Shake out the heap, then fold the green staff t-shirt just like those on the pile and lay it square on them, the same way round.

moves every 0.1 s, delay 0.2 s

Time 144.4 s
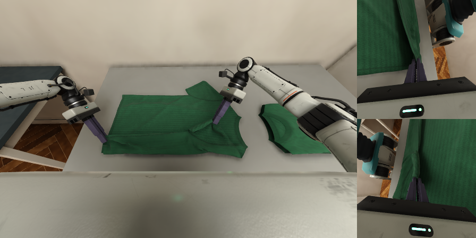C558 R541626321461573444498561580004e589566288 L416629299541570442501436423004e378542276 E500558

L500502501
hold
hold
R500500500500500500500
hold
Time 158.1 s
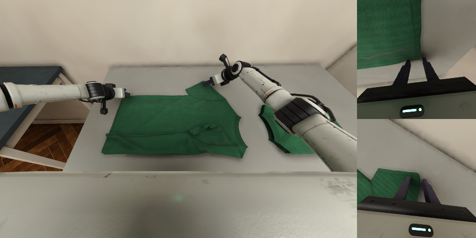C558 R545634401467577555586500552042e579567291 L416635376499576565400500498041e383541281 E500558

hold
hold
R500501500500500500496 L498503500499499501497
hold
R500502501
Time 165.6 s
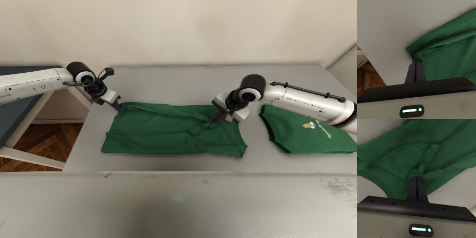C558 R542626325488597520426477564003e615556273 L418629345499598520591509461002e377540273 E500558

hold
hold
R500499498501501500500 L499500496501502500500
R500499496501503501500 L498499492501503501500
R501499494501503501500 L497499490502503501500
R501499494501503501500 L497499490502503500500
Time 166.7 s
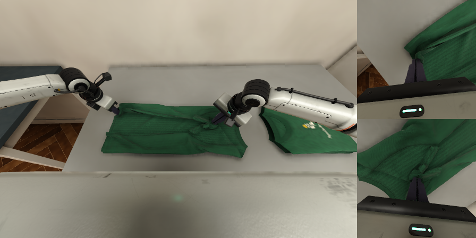C558 R543626322486596524432473568003e618556268 L417629338499597525587513453002e371539266 E500558

R501501493501504502500 L498504490504505501500
R501501496501503501500 L499502494503503501500
hold
hold
hold
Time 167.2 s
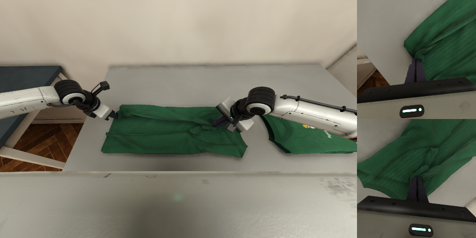C558 R543626319485595527437470571003e620556266 L416630334500595531583518447002e369539261 E500558

hold
hold
hold
R500500500500500500532 L500500500500500500533
hold
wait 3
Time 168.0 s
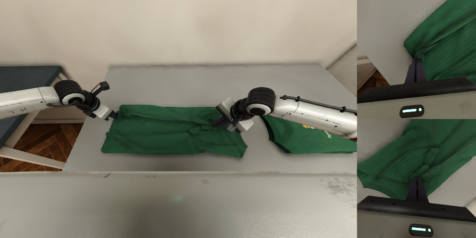C558 R543627319485595527437470572021e620556266 L416630334500595531583518447002e369539261 E500558

hold
hold
R501492497 L500491497e498494497
R503478493 L500478492e496489493
R505469490 L500469489
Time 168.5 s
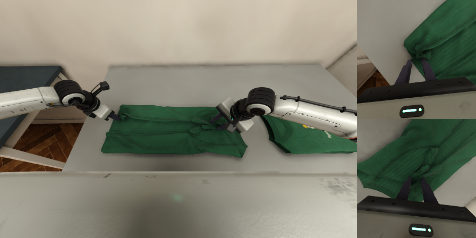C558 R543625318485595527437470572035e620556265 L416629333500595531583518447035e368539260 E500558

R505468490500500500515 L500468488500500500515
R498473493499504502500 L499474496497498500500
R488480497497510506500e497492507 L496483508494496499500
R483485501496514508500e494497510 L494489516492495499500
R481486502496515508500 L494490518492495499500
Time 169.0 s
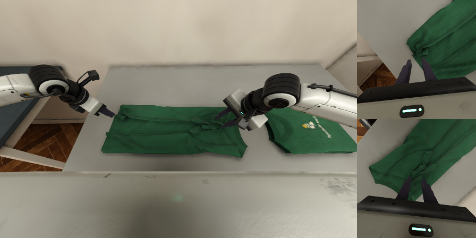C558 R543610314483595527444468576035e622550265 L415615331499596527584515449050e367534258 E500558

R481486501496516508500 L495490517492494499500
R481486501496516509500 L494490516492494499500
R481486501496515509500 L494490516492495499500
R481486501496515508500 L494489517493495499500
R486489501497511506500 L496492512495496499500
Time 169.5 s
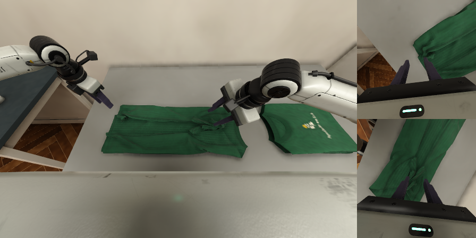C558 R532603315475593526474468591050e618551270 L412609340499599511590506456050e373532269 E500558

L498497505
R499499500 L500499501500499500500
R500500500500500500500
hold
R500500500500500500491
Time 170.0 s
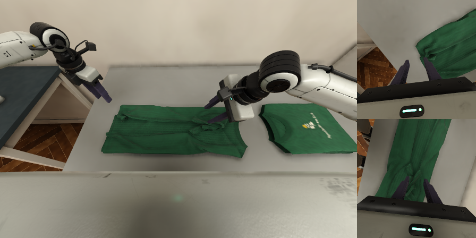C558 R529600315473593526485469594050e616552273 L411607343500600507591503460050e376531273 E500558

R504506503497498497500
R511514508493496491500
R516520512491494488493
R516521512490494487500
R517520512490494487500
R517519512490494487500
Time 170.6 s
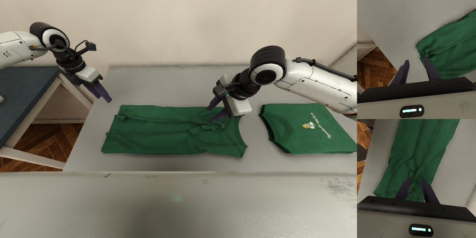C558 R534606319484598514476482595040e611552279 L411607343500600507591503460050e376531273 E500558

R512514508492496490500
R505506503
hold
hold
R500501501500501500496
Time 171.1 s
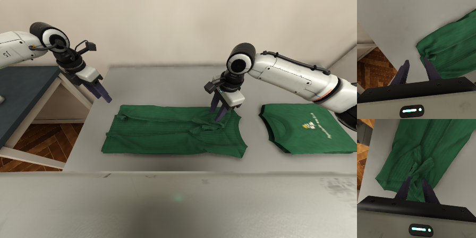C558 R540613323500600500468500595040e604552284 L411607343500600507591503460050e376531273 E500558

R501503500500507500500
R502506499500514500500
R502507499500517500500 L500500500
R502507499500518500500
R502508499500518500500
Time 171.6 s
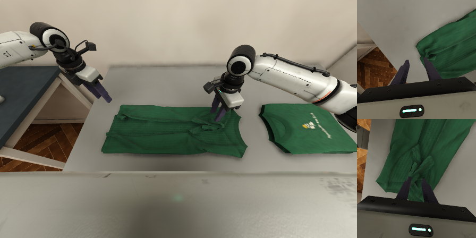C558 R540615323500600500481500598036e604554284 L411607343500600507591503460050e375531273 E500558

R502508499500517500500
R503507499500517500500
R503508499500517499500
R502508499500517499500e501501499
R502507499500517500500
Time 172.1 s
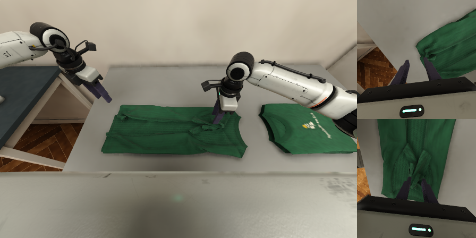C558 R542619322500600500515500599036e605557282 L411607343500600507591503460050e376531273 E500558

R502507499501517500500
R502508499500516500500
R501511500500510500500
R501514500
R500515499
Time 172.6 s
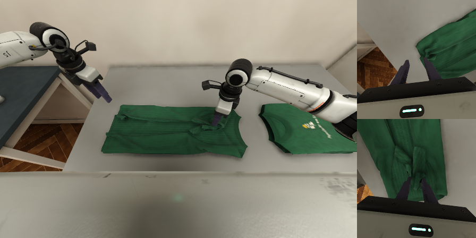C558 R543624322501600500545500590036e605558281 L411607343500600507591503460050e376531273 E500558

R500514500
R500508500
R500503500
hold
hold
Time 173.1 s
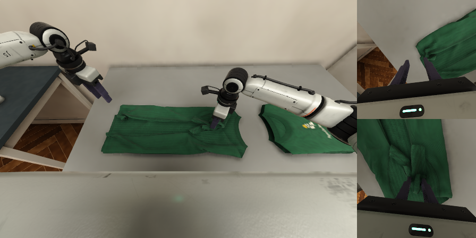C558 R543630322501600500545499589036e605561280 L411607343500600507591503460050e376531273 E500558

R500500500500500500491
hold
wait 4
R500500500500500500491
hold
R500500500500500500492
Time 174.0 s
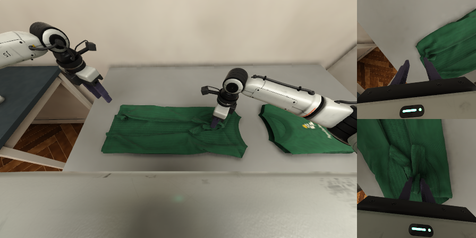C558 R543630322501600500545499589018e605561280 L411607343500600507591503460050e376531273 E500558

hold
R500500500500500500496
hold
R500500500500500500497
hold
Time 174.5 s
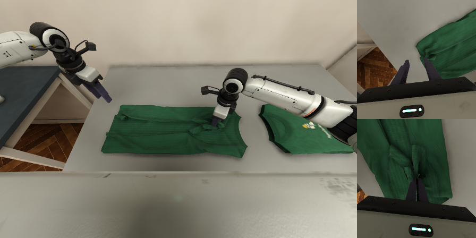C558 R543630322501600500545499589005e605561280 L411607343500600507591503460050e376531273 E500558

hold
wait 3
R500495498500493500500
R500490495500486500500
R500487494500483500500
R499487494500482500500
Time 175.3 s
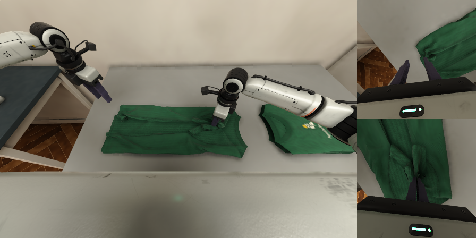C558 R543629321500600500539500592004e606560280 L411607343500600507591503460050e376531273 E500558

R499488495500482500500
R500489494500483500500
R500493492501483500500
R500498491503483499500
R500500490504483499500
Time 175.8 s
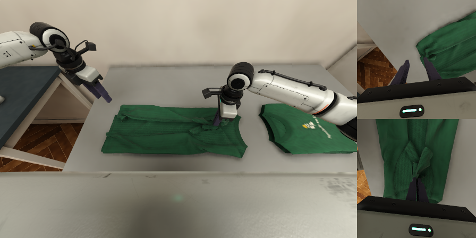C558 R542622318500600501506499600004e608556280 L411607343500600507591503460050e376531273 E500558

R501500490504483499500
R501500490504483499500
R500501490504483499500
R500500491505483499500
R500500491505483499500
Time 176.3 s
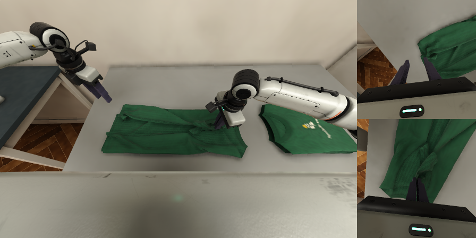C558 R543622312501600509474492596004e612556276 L411607343500600507591503460050e376531273 E500558

R501503490504484498500
R501506490504485497500
R501508491504485497500
R501508491504485497500e506498495
R501508490505485498500
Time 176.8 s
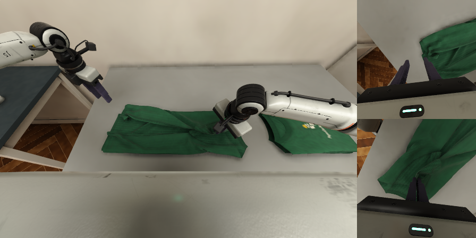C558 R543624307500598518445485582004e615556273 L411607343500600507591503460050e376531273 E500558

R501507491504487498500
R501504494502492498500
hold
hold
hold
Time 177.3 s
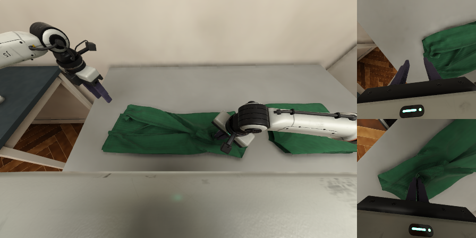C558 R543627303500597524428483568004e617555271 L411607343500600507591503460050e376531273 E500558

hold
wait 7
L503502498499507500495
L507504497499515501500
L508505497499517501500
L508505497499517501500
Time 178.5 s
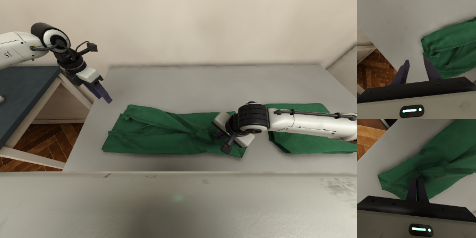C558 R543627303500597524429483568004e617555271 L412608343500600506586503450050e376532273 E500558

L508505496499517500500
L508505496499517500500
L508505497499517500500
L508505497499517501500
L508505496499517501500
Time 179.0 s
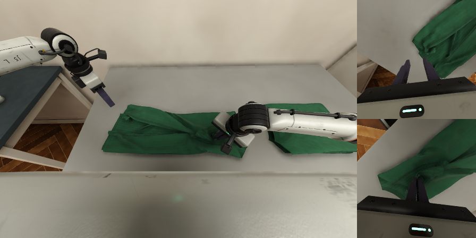C558 R543627303500597524429483568004e617555271 L416611341501600504565502424045e377533275 E500558

L508505496499517500500
L508505497499517500500
L508505497499517501500e504499505
L508505496499517501500e504498505
L507505497499516500500
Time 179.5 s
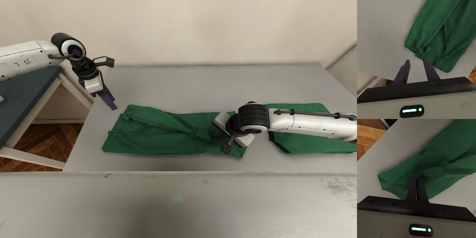C558 R543627303500597524429483568004e617555271 L421614339500600502537502407045e379534277 E500558

L507505497499516500500
L507504497499516501500
L505503498499510501500
hold
hold
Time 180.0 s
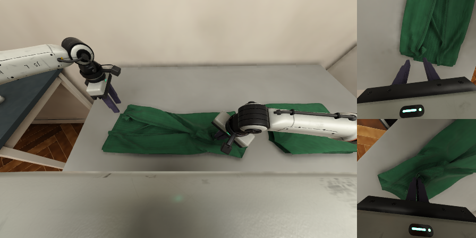C558 R543627303500597524429483568004e617555271 L425616337499600500510500401045e380534279 E500558

hold
hold
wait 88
L506504499500508500495
L512509499500515500500
L515512499500517500500
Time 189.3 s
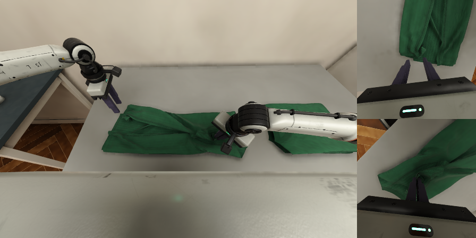C558 R543627303500597524429483568004e617555271 L425617337500600500506500400045e381534279 E500558

L515511499500517499500
L515511499500517499500
L514511499500516500500
L508512500501510500500
L503514500
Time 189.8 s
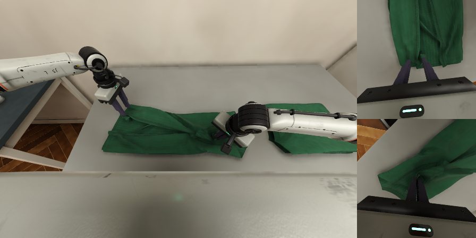C558 R543627303500597524429483568004e617555271 L433623337500600500474500404040e385537283 E500558

L500515499
L499514500
L500514501
L500513500
L500508500
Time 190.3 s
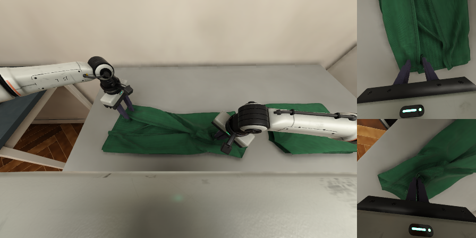C558 R543627303500597524429483568004e617555271 L434631337500600500471500404040e386541283 E500558

L500502500500500500500
L500500500
hold
hold
L500500500500500500491
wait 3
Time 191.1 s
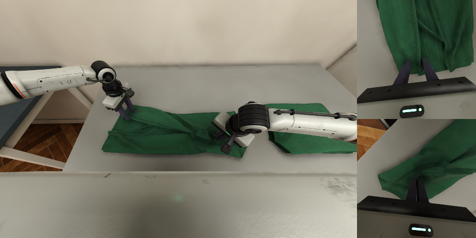C558 R543627303500597524429483568004e617555271 L434633337500600500471500404040e386542283 E500558

L500500500500500500491
hold
L500500500500500500491
hold
L500500500500500500494
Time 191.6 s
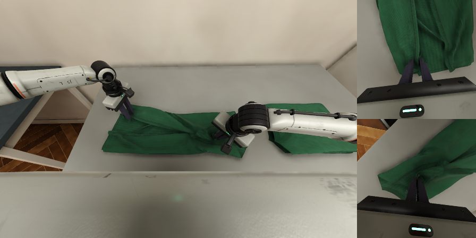C558 R543627303500597524429483568004e617555271 L434633337500600500471500404013e386542283 E500558

hold
L500500500500500500497
hold
hold
hold
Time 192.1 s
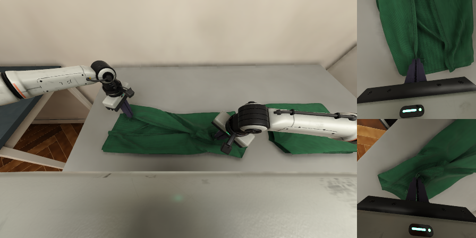C558 R543627303500597524429483568004e617555271 L434633337500600500471500404003e386542283 E500558

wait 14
R499493507500503501500 L499494503501499500500
R499486514499507502500 L499489507501498500500
R499483517499508502500 L499486509501498500500
R500483518499508502500 L499486509502498500500
R500483517499508502500 L499486508502498500500
R499483517499508502500 L498487507501498500500e501491502
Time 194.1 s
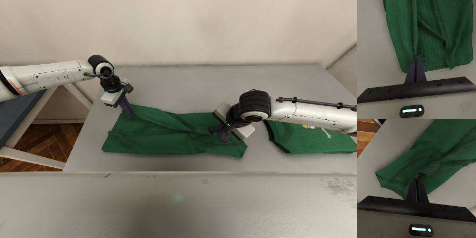C558 R543620310499597523437482576004e616553273 L434627340500600503474503404003e386540284 E500558

R499483517499508501500 L498487508501497500500
R499484517499508501500 L499488509502497500500
R499488519500508502500 L499491510502498500500
R500492521501507502500 L499494510502498500500
R500493523501507502500 L499497511502498500500
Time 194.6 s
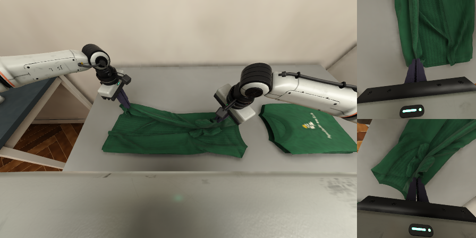C558 R543612319500598521450482585004e613550278 L433621345500600505478505403003e386536284 E500558

R499494523501508502500 L499497512502498500500
R499494523501508502500 L499497512502498500500
R500493523501507502500 L498496511503497500500
R499493522501507501500 L498496511
R499493522501507501500 L498497511502498500500
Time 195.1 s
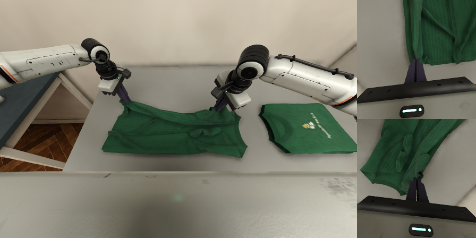C558 R542608332499598522463479591004e609549281 L432619351500600509482509402003e388536286 E500558

R500493523501507502500 L499497511502498500500
R500493523501508502500 L499497512502497500500
R499493522502508502500 L499496511502497500500
R499495522502508502500 L498497511502498500500
R500501523502508502500 L499501511503498500500
